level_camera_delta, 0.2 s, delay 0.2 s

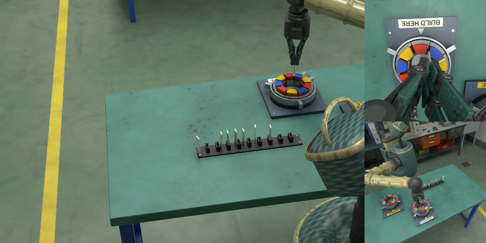R 317 1078 1713, 0 100 -2, 98 0 -20, 2. Base. Camera 1234, -4 61 79, 100 6 0

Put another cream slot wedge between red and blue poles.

R501505507501501500498 B500500500
